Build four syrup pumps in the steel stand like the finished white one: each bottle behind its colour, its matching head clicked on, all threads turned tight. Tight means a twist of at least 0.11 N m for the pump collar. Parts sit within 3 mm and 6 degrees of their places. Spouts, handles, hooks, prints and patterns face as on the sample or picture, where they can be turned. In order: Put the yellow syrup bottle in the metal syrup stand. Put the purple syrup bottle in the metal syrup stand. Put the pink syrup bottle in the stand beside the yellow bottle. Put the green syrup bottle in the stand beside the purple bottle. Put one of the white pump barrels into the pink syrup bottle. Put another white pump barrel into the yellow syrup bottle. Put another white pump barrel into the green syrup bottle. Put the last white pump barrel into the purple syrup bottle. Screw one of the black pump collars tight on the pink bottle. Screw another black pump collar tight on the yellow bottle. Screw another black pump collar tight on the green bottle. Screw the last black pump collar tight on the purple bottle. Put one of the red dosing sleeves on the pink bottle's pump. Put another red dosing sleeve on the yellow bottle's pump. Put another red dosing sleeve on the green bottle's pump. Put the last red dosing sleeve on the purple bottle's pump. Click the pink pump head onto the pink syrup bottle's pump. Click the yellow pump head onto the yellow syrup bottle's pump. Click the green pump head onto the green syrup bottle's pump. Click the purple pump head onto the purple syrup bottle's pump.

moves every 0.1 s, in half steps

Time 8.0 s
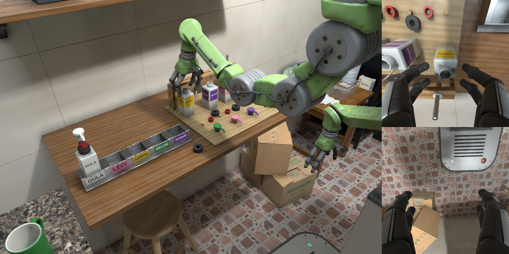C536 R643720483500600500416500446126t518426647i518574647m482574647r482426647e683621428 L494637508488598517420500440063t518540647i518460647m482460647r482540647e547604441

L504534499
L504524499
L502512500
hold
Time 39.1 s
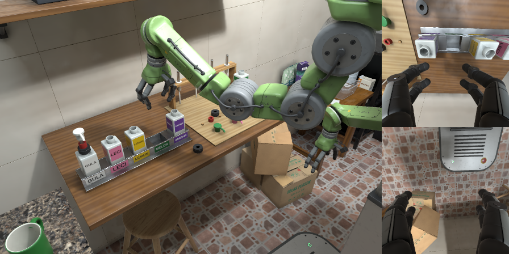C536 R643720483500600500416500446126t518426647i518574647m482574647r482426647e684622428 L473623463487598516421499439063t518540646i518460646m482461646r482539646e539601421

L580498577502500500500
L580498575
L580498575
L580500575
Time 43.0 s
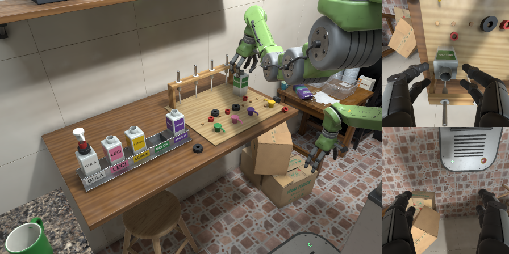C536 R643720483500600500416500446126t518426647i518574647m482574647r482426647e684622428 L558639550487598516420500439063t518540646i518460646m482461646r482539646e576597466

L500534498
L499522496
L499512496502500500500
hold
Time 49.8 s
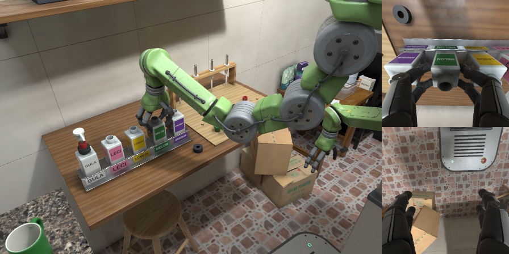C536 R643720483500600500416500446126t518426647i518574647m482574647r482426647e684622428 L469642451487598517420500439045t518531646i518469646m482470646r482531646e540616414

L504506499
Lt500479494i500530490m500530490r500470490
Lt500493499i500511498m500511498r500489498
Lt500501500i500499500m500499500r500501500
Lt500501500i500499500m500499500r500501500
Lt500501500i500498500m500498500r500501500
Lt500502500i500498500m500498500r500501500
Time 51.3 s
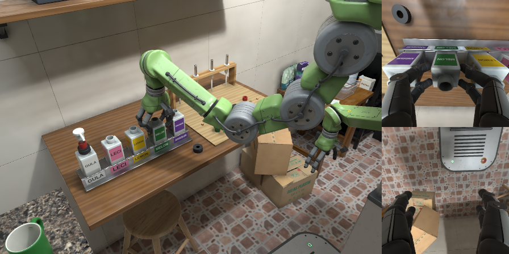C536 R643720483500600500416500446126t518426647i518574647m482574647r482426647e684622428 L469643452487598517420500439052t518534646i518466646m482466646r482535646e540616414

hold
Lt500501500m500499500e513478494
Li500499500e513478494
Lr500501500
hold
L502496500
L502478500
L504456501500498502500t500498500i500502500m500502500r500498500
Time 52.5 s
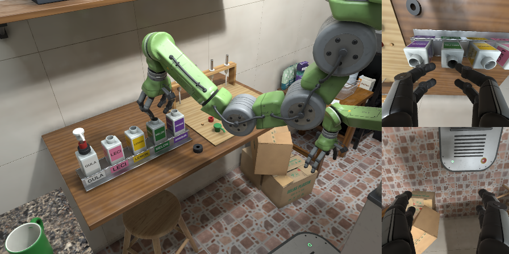C536 R643720483500600500416500446126t518426647i518574647m482574647r482426647e684622428 L471629458483596521422500438033t518524646i518475646m482475646r482526646e540611417

L528452593516494514500t500488496i500518494m500518494r500482494
L531460601518494514500t500499500i500502500m500502500r500497500
L531468603520494515500t500493498i500510497m500510497r500490497
L531472603521494517500t500504502i500493503m500493503r500506503
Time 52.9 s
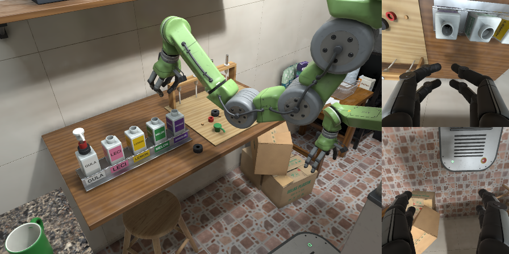C536 R643720483500600500416500446126t518426647i518574647m482574647r482426647e684622428 L476620480472591531425499434019t518519645i518484644m482484644r482517644e543611425

L531478603521494517500
L531484605521494517500t500504502r500506503
L532490607521494517500
L532494607518494516500
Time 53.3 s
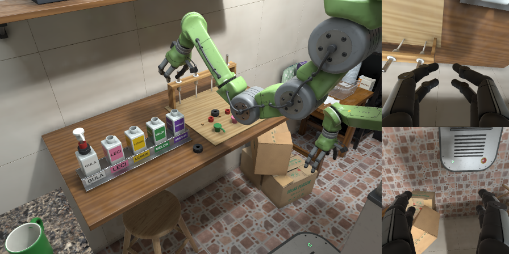C536 R643720483500600500416500446126t518426647i518574647m482574647r482426647e684622428 L481617500461583541427500431026t518521646i518479646m482479646r482521646e549614433

L529500605514496514500
L526504597512496512500
L517508572509498509500
L509510547
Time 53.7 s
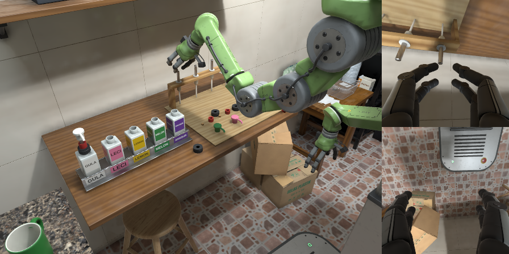C536 R643720483500600500416500446126t518426647i518574647m482574647r482426647e684622428 L486617522453575547430500429027t518521646i518479646m482479646r482521647e553613441

L503506522502500502500
hold
hold
hold
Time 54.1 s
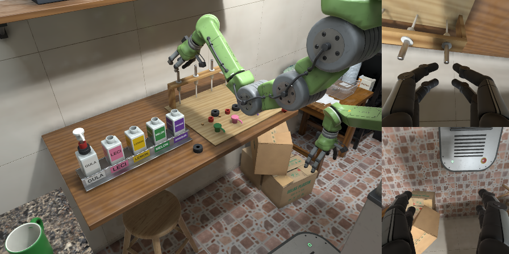C536 R643720483500600500416500446126t518426647i518574647m482574647r482426647e684622428 L487618526452573548430500429027t518521646i518479646m482479646r482521647e554612442

hold
hold
L500500498
hold
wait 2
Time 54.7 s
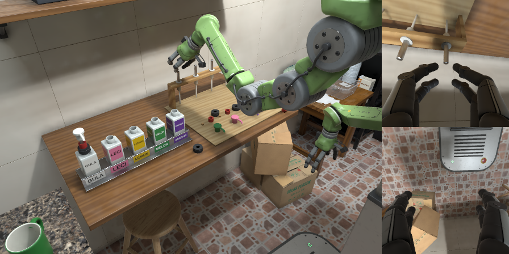C536 R643720483500600500416500446126t518426647i518574647m482574647r482426647e684622428 L486618526452573548430500429027t518521646i518479646m482479646r482521647e554612442

L496514503
L493528505500502500500
L491530507
L493522505
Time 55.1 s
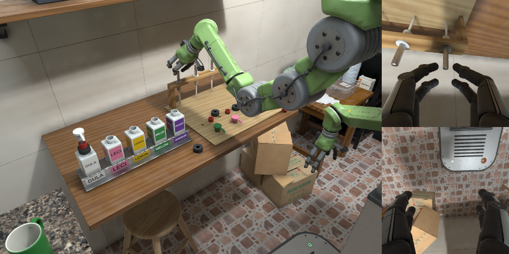C536 R643720483500600500416500446126t518426647i518574647m482574647r482426647e684622428 L485622527452573548429500429027t518521646i518479646m482479646r482521647e554613441

L496512503
hold
hold
Lt500497500i500502500m500502500r500497500
Lt500495500i500504500m500504500r500495500
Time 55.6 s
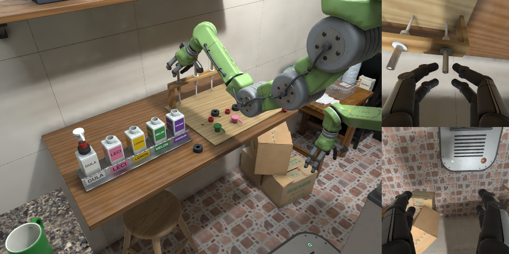C536 R643720483500600500416500446126t518426647i518574647m482574647r482426647e684622428 L484625528452573548429500429025t518520646i518479646m482479646r482520647e554613441

Lr500495500
Lt500495500i500504500m500504500r500495500
L502498498t500495500i500504500m500504500r500495500
Lt500495500i500504500m500504500r500495500
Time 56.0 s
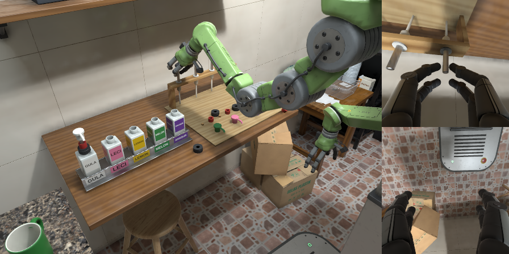C536 R643720483500600500416500446126t518426647i518574647m482574647r482426647e684622428 L484625528452573548429500429014t518514646i518484646m482484646r482514647e554613441

Lt500495500i500504500m500504500r500495500
Lt500495500i500504500m500504500r500495500
Lt500499500i500502500m500504500r500495500
Lt500501500i500499500m500504500r500494500
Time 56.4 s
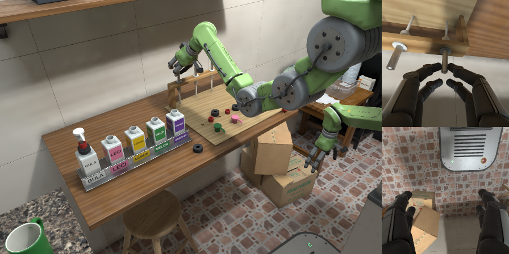C536 R643720483500600500416500446126t518426647i518574647m482574647r482426647e684622428 L484625528452573548429500429010t518511647i518485647m482488646r482509647e554613441

Lm500504501r500494500
Lm500504501
Lm500505500
Lt500496499i500504499m500505498r500495498
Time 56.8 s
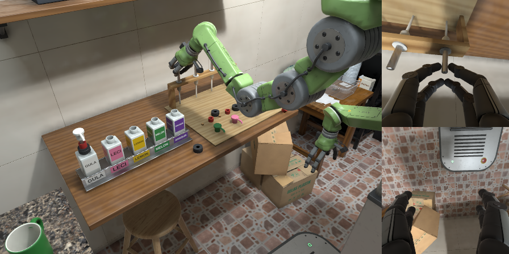C536 R643720483500600500416500446126t518426647i518574647m482574647r482426647e684622428 L484625528452573548429500429011t518512647i518485647m482491648r482505647e554613441

Lt500490496i500514495m500513493r500486493
Lt500485493i500522491m500520489r500478488
L502494498t500484492i500523489m500523487r500476486
L502478498
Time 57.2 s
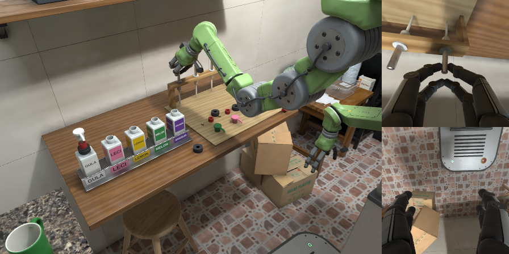C536 R643720483500600500416500446126t518426647i518574647m482574647r482426647e684622428 L484624528452573548429500429006t518509646i518487646m482493646r482503646e554613441

L502454498
L502432500
L502416500
L502408500
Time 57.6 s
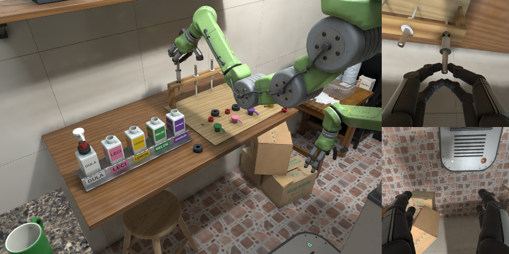C536 R643720483500600500416500446126t518426647i518574647m482574647r482426647e684622428 L485609528452573548429500429006t518509646i518487646m482493646r482503646e551608445

L500408498
L499418494500498500500
L497432490500496500500
L490450473500494500500
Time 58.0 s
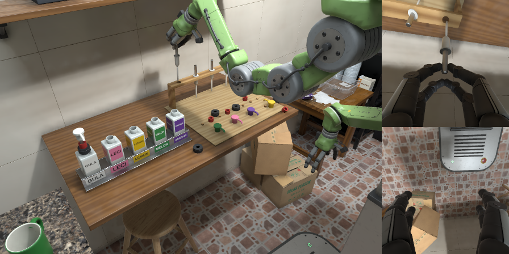C536 R643720483500600500416500446126t518426647i518574647m482574647r482426647e684622428 L484595527451573548430500428006t518509646i518487646m482493646r482503646e548599450

L479462455500492500500
L468474432500488500500
L459478415500482500500
L456488405500480500500
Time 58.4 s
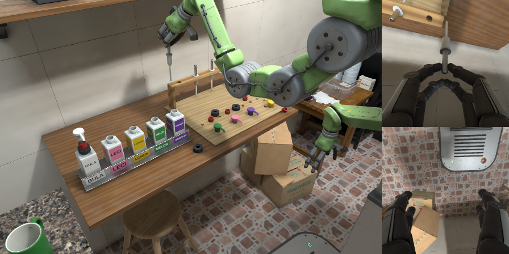C536 R643720483500600500416500446126t518426647i518574647m482574647r482426647e684622427 L476588512447573543438501421006t518509646i518487646m482493646r482503646e544599446

L454494404500478500500
L452498404498474500500
L451498402498472500500
L453500402500472500500
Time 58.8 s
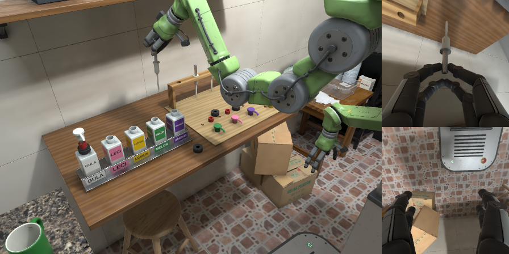C536 R643720483500600500416500446126t518426647i518574647m482574647r482426647e684622428 L466588491440573532454500411006t518509646i518487646m482493646r482503646e540601438

L454502404500472500500
L454502404498470500500
L453502402498470500500
L453502402500472500500
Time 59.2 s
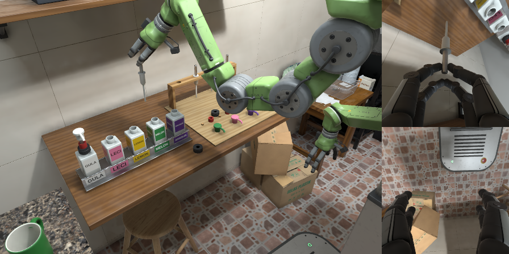C536 R643720483500600500416500446126t518426647i518574647m482574647r482426647e684622428 L455589470434573519473500404006t518509646i518487646m482493646r482503646e537602431

L454502404500472500500
L454502404498472500500
L452502404498474500500
L452502404500476500500
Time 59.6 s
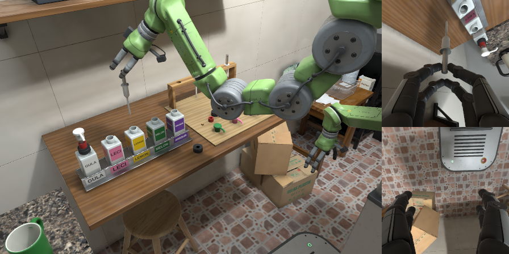C536 R643720483500600500416500446126t518426647i518574647m482574647r482426647e684622428 L444590449432573505492500400006t518509646i518487646m482493646r482503646e532602424

L454502404500478500500
L456504405500482502500
L461506413498486502500
L470508432498490500500
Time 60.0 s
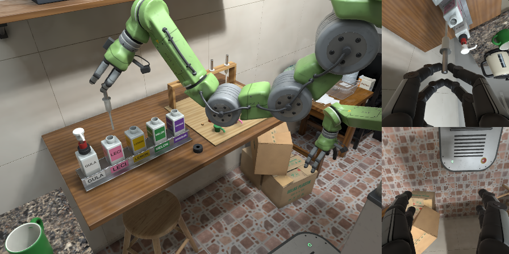C536 R643720483500600500416500446126t518426647i518574647m482574647r482426647e684622428 L435591430432573497504500400006t518509646i518487646m482493646r482503646e527602416

L481506456500494500500
L493504479
hold
hold
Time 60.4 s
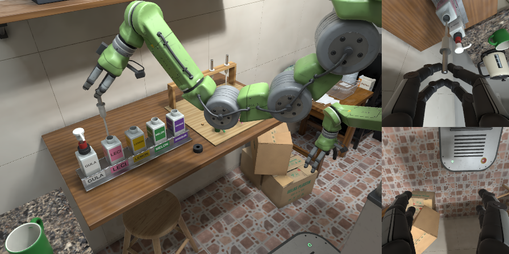C536 R643720483500600500416500446126t518426647i518574647m482574647r482426647e684622428 L433593426432573496506500400006t518509646i518487646m482493646r482503646e526602413

hold
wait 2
L504496499
L506496501
hold
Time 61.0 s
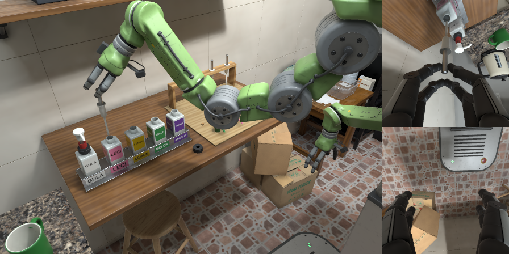C536 R643720483500600500416500446126t518426647i518574647m482574647r482426647e684622428 L433592426432573496506500400006t518509646i518487646m482493646r482503646e526602413

hold
hold
L504504497502500502500
L503512495
L503524495502500502500
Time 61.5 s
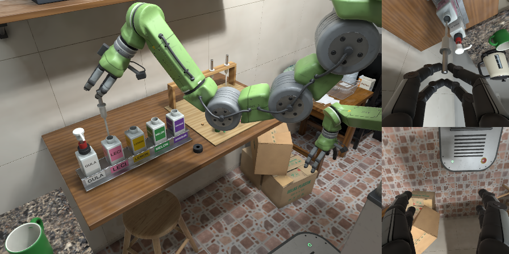C536 R643720483500600500416500446126t518426647i518574647m482574647r482426647e684622428 L433594426432573497506501400006t518509646i518487646m482493646r482503646e527604412

L504532497
L504538499
L504542499
L504548499
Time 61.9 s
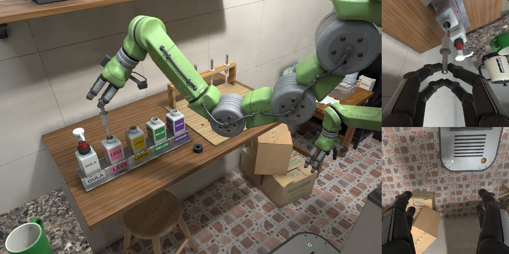C536 R643720483500600500416500446126t518426647i518574647m482574647r482426647e684622428 L433602426431573497506502400006t518509646i518487646m482493646r482503646e530609411

L504558499
L502560500
L502560500
L504552499e517528493
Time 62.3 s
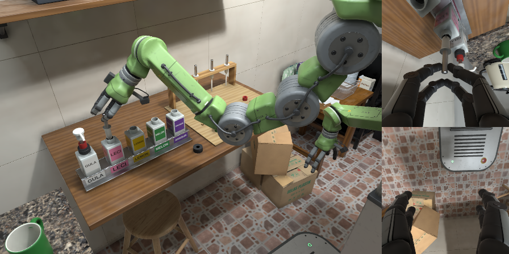C536 R643720483500600500416500446126t518426647i518574647m482574647r482426647e684622428 L433615426431573497506502400006t518509646i518487646m482493646r482503646e535615410

Re498498502 L504546499e516528496
L504534499
L502518500
L504508499
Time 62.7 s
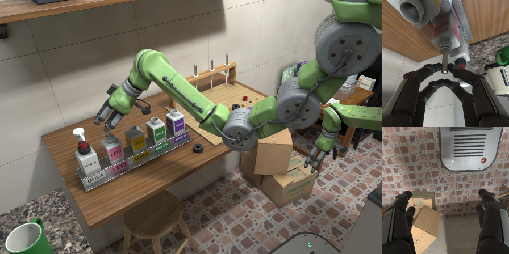C536 R643720483500600500416500446126t518426647i518574647m482574647r482426647e683622428 L433622426431573497506502400006t518509646i518487646m482493646r482503646e538619409

Lt500489495i500517493m500517492r500483491
L504498499t500496499i500506498m500506498r500494498
Lt500501500i500499500m500499500r500501500
Lt500501500i500499500m500499500r500501500
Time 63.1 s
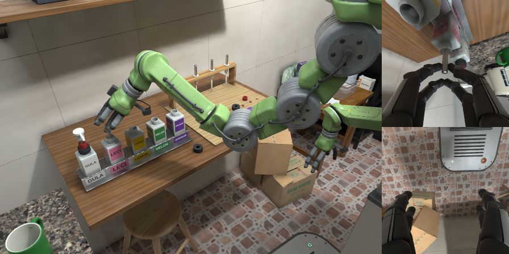C536 R643720483500600500416500446126t518426647i518574647m482574647r482426647e683622428 L433623426431573497506502400009t518511647i518486647m482492647r482505647e538619409

Lt500502499i500498499m500498499r500502499
Lt500502499i500498499m500498499r500502499
Lt500506500i500494500m500493500r500507500
Lt500509500i500491500m500490500r500514500
Lt500507501i500494501
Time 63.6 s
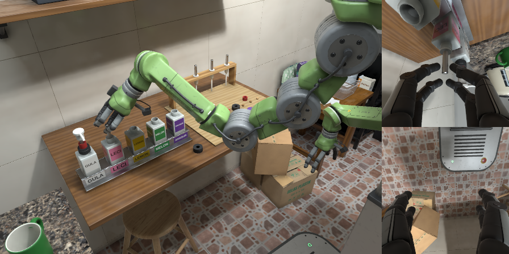C536 R643720483500600500416500446126t518426647i518574647m482574647r482426647e683622428 L433623426431573497506502400020t518517646i518481646m482486646r482511647e538620409

Li500498500m500494500
Li500501500
Li500502500r500502500
hold
hold
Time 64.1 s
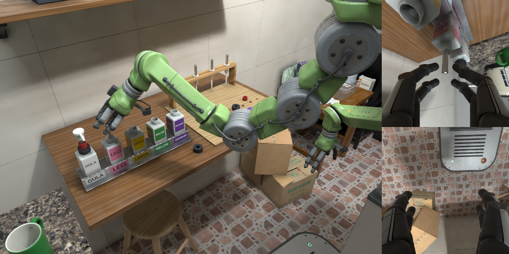C536 R643720483500600500416500446126t518426647i518574647m482574647r482426647e683622428 L433623426431573497506502400025t518521647i518479646m482480646r482520646e538620409

L516484500
L531470502500502500500t500501500i500499500m500498500r500501500
L542464512500504500500
L548468527500508500500m500499500
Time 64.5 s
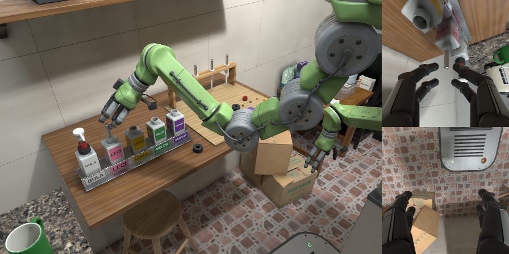C536 R643720483500600500416500446126t518426647i518574647m482574647r482426647e683622428 L439618428431572499504502400027t518522647i518479646m482479646r482521646e540620409

L556472550500512500500
L561478570500514500500
L562482582500518498500
L563486588500520498500
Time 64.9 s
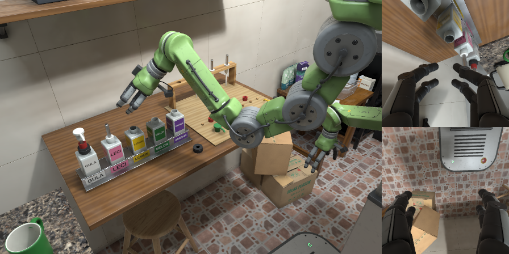C536 R643720483500600500416500446126t518426647i518574647m482574647r482426647e683622428 L452614443432573506492501400027t518522647i518479646m482479646r482521646e545621414

L562490590500524500500
L560492590500524500500
L560496590500526500500
L558496593500526500500
